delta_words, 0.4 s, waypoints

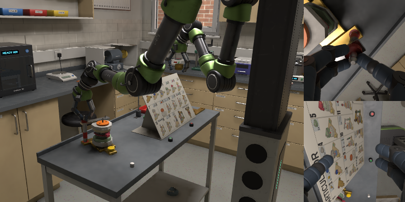R 146 258 1466, 0 100 0, 86 0 -52, 61, tips 0 -40 146, 12 39 147, -12 38 147. L -308 451 1198, 1 100 0, -100 1 9, 8, tips 0 11 142, 12 -16 146, -12 -12 145. Base. Camera 590, 1 29 96, 100 -2 0

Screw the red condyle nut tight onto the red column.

R right 0 tipaway 0 open 1t500500500i500500500m500500500 L left 1 up 18 tipaway 0 open 39t500521503i500485501m500481501 B500500500
